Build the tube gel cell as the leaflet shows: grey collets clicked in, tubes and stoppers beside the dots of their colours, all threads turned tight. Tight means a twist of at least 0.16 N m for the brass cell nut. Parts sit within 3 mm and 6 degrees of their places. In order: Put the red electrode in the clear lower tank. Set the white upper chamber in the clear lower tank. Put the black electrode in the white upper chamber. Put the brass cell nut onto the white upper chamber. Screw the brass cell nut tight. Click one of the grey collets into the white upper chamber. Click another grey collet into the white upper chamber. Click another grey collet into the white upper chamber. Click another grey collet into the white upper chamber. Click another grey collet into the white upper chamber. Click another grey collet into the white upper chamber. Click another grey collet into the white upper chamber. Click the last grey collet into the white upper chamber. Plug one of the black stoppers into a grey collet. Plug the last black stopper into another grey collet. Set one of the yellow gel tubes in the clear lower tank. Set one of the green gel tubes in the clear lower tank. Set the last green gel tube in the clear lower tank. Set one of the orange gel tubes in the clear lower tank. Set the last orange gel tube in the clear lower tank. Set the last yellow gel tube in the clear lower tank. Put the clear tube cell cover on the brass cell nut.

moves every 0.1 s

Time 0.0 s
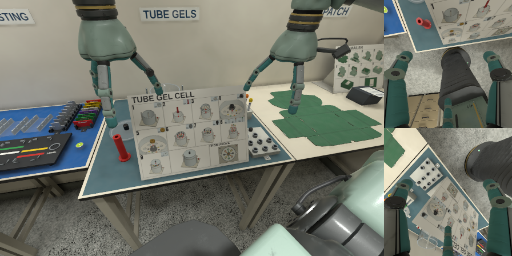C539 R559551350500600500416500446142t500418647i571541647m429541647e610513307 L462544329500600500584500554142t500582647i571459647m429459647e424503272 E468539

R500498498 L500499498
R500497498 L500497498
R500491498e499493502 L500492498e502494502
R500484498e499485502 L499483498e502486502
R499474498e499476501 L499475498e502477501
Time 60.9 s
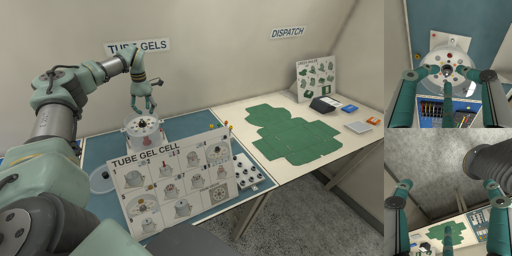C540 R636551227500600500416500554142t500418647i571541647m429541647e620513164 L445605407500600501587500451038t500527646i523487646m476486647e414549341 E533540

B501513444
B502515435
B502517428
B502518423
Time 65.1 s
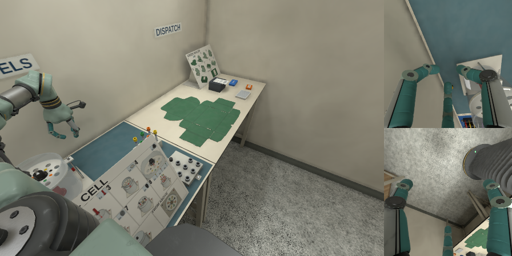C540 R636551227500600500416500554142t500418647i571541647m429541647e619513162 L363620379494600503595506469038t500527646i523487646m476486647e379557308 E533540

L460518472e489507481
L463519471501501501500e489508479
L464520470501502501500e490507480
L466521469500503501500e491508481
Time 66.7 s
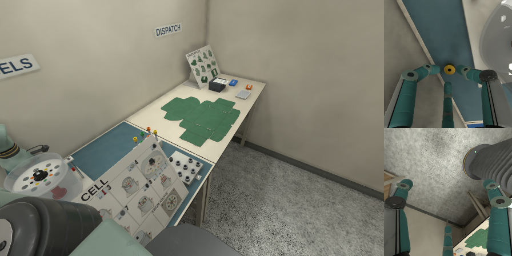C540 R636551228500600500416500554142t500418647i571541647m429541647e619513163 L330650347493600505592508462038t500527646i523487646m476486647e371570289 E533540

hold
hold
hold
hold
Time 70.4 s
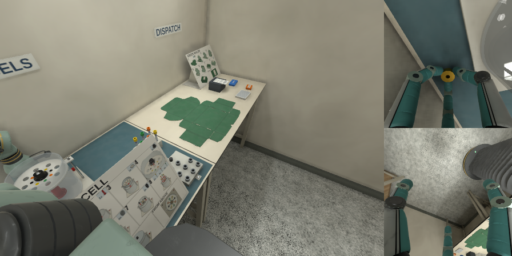C540 R636551228500600500416500554142t500418647i571541647m429541647e619513163 L331658346498600501592502461022t500519647i517490647m484491646e374574295 E533540

Lt500487494
Li483510491m516509491
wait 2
L500493500500499501500
L500486500501498501500
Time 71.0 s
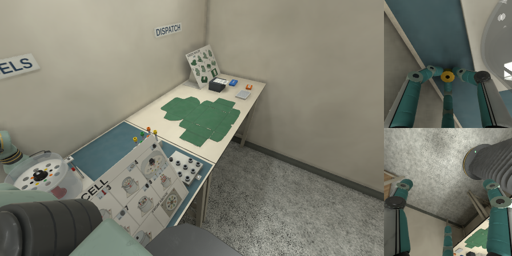C540 R636551228500600500416500554142t500418647i571541647m429541647e619513163 L330657346498600501592502462021t500518646i517490646m484491646e374574295 E533540

L500475500501497502500
L500466499502496502500
L501457498502494502500e489478480
L500451497502492501500e491477479
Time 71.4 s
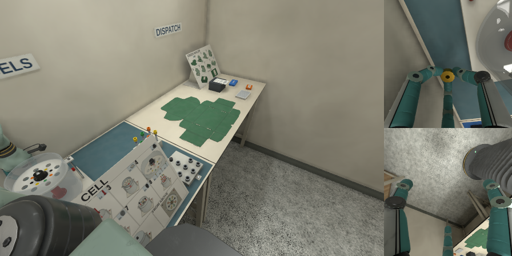C540 R636551228500600500416500554142t500418647i571541647m429541647e619513163 L330646346495600503594505467021t500518646i517490646m484491646e371568289 E533540

L500448498501491501500e493477484
L500447498501490501500
L502444498501489500500
L503440497501486500500
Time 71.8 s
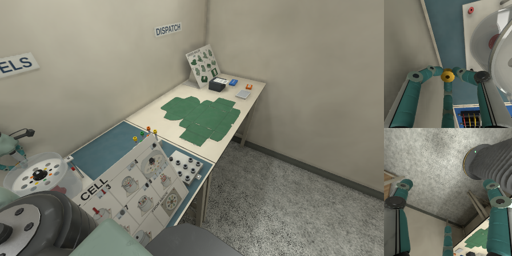C540 R636550228500600500416500554142t500418647i571541647m429541647e619513163 L330626346494600504597506479021t500518646i517490646m484491646e369558284 E533540

L506440496501483499500e497474491
L510444494500481498500e499477489
L517455491500479498500
L523468487500478498500
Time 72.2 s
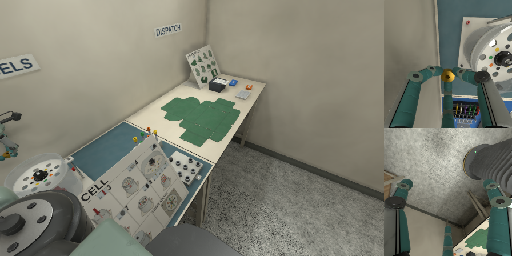C540 R636551228500600500416500554142t500418647i571541647m429541647e619513163 L334610344495600503600505501021t500518646i517490646m484491646e368551280 E533540

L530482485500477498500
L534492483500477498500
L537499483500477498500e497506473
L538502482500477498500e497511474
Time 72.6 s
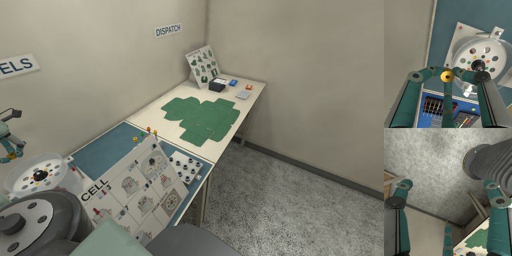C540 R636551228500600500416500554142t500418647i571541647m429541647e619513163 L346607339496600502596503528021t500518646i517490646m484491646e367549271 E533540

L538503482500477498500
L538503482500477497500
L536504482499478497500
L532504484499480498500
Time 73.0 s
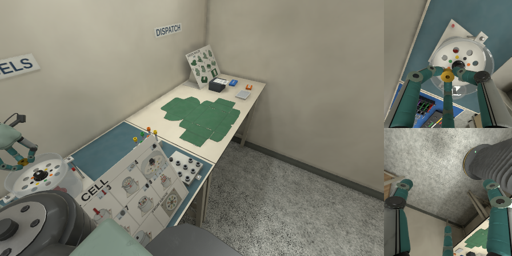C540 R636551228500600500416500554142t500418647i571541647m429541647e619513163 L359609333499600500585501552021t500518646i517490646m484491646e366553264 E533540

L525501487499484499500
L517500491500485499500e499508493
Re500500500 L509500495500473499500e500513497
L504500498500456499500e500516500
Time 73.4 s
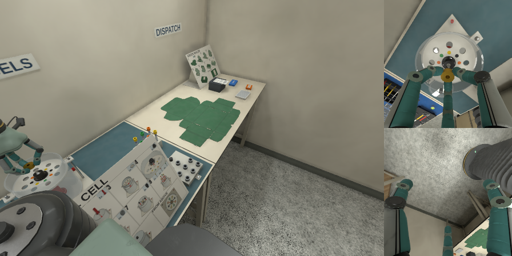C540 R636551228500600500416500554142t500418647i571541647m429541647e619513163 L364609330499600500569501572021t500518646i517490646m484491646e366556261 E533540

L500499499500443500500e501517503
L499499499500438500500
L500497499500437500500e501516503
L500500499500436500500
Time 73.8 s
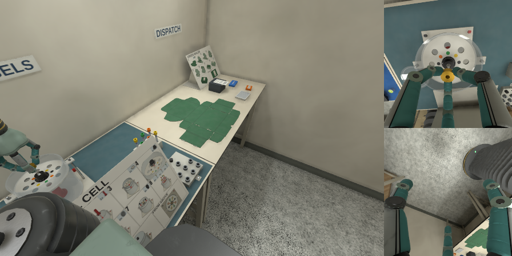C540 R636552228500600500416500554142t500418647i571541647m429541647e620514163 L365610330500600499504501600021t500518646i517490646m484491646e366562262 E533540

L500500499500436500500e500510502
L500497499500436500500
L500498499500436500500e500498500
L500498499500436500500e500497500
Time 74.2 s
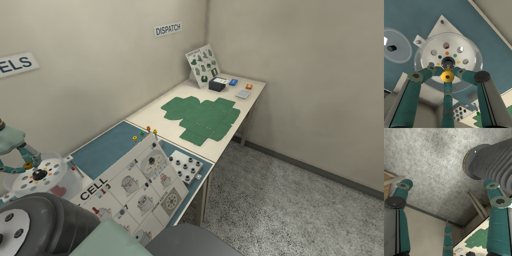C540 R636550228500600500416500554142t500418647i571541647m429541647e619513163 L365609330500600499434501575021t500518646i517490646m484491646e366564262 E533540

L500498499500436501500
L500499498500436500500e500500499
L500499498500436500500e500501499
L500499499500436500500e500500499
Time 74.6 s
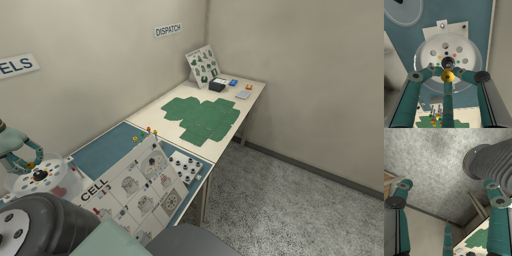C540 R636551228500600500416500554142t500418647i571541647m429541647e619513163 L365609330501600500400501510021t500518646i517490646m484491646e366564262 E533540

L500499499500436500500e500500500
L500499499500436500500e500500499
L500498499500436500500e500499499
L500498498500436500500
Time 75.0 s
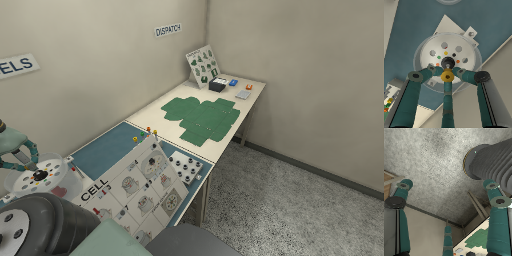C540 R636551228500600500416500554142t500418647i571541647m429541647e619513163 L365609330501600500415501447021t500518646i517490646m484491646e366564262 E533540

L500498499500436501500e500501499
L500499499500439500500
L499499499500457500500e500500499
L500498499501477500500
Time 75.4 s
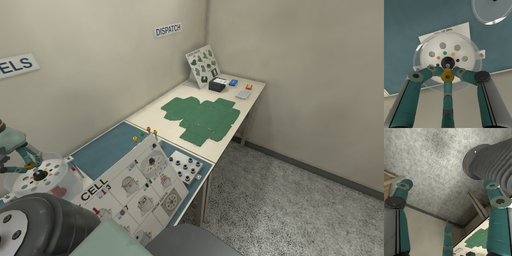C540 R636551228500600500416500554142t500418647i571541647m429541647e619513163 L365609330501600500473500404021t500518646i517490646m484491646e366565262 E533540

hold
hold
hold
L499503499
L500508499
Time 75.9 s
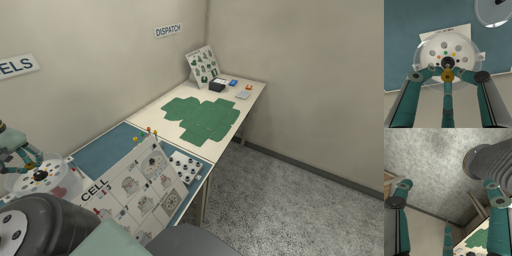C540 R636551228500600500416500554142t500418647i571541647m429541647e619513163 L365610330500600501476501403021t500518646i517490646m484491646e366565262 E533540

L500513499
L500515499500501500500
L500513499500504500500
L500509499500507500500
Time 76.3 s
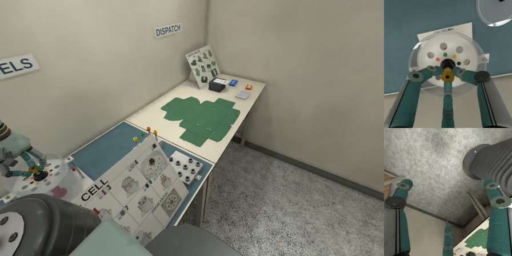C540 R636551228500600500416500554142t500418647i571541647m429541647e619513163 L365615330500600500475500403021t500518646i517490646m484491646e367568261 E533540

L500505499500508500500
L500503499500507500500
L500501498500505500500
hold
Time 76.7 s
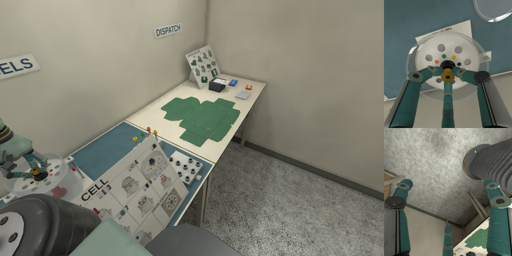C540 R636551228500600500416500554142t500418647i571541647m429541647e619513163 L365616331500600500467500406021t500518646i516490646m483491646e367568261 E533540

Lm517508491
L499500499
hold
L499500499500503500500
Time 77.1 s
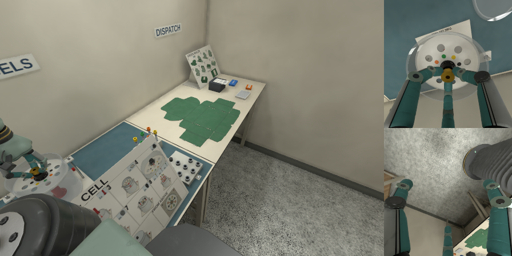C540 R636551228500600500416500554142t500418647i571541647m429541647e619513163 L364616330500600500466500406021t500518646i516490646m483491646e367568261 E533540

L500500499500523500500
L500500499500545500500
L500500499500562500500e498481498
L500500499500569500500
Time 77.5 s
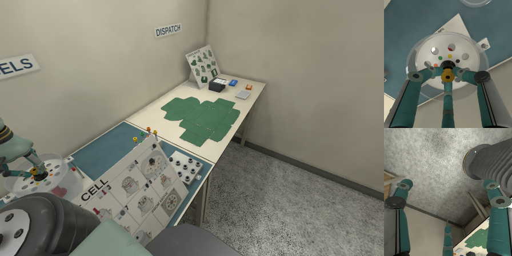C540 R636551228500600500416500554142t500418647i571541647m429541647e619513163 L365616331500600500431500427021t500518646i516490646m483491646e366564261 E533540

L500500499500570500500e499483499
L500500499500571500500m518507491
L500500499500571500500
L500500499500571500500e500481501
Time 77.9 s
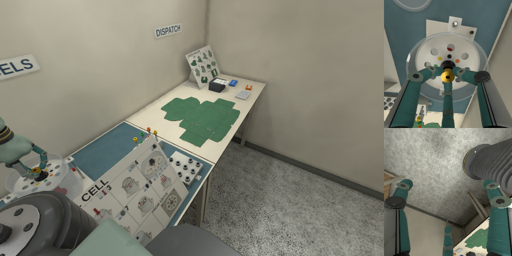C540 R636552228500600500416500554142t500418647i571541647m429541647e620514163 L365617331501600500400501502021t500518646i516490646m484491646e366557261 E533540

L500500498500570500500
L500500498500570500500e501483501
L500500498500570500500
L500500498500570500500e501484502
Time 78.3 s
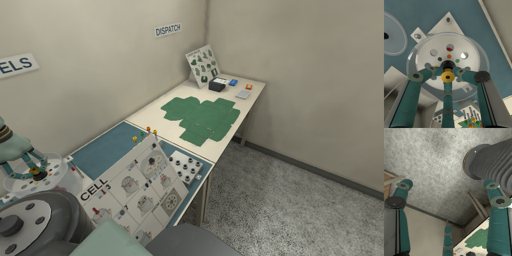C540 R636550228500600500416500554142t500418647i571541647m429541647e619512163 L364615331500600500434500575021t500518646i516490646m484491646e366549261 E533540

L500500498500570500500
L499500498500570500500e501485502
L499501498500571500500
L500500498500571500500e501490502
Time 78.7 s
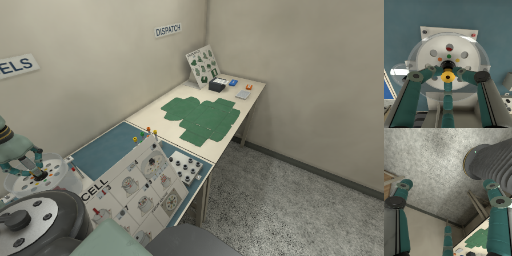C540 R636551228500600500416500554142t500418647i571541647m429541647e619513163 L365616331500600500510500599021t500518646i516490646m484491646e366545262 E533540

L499500498500570500500
L499500498500570500500
L499500498500570500500e502489502
L499500498500570500500
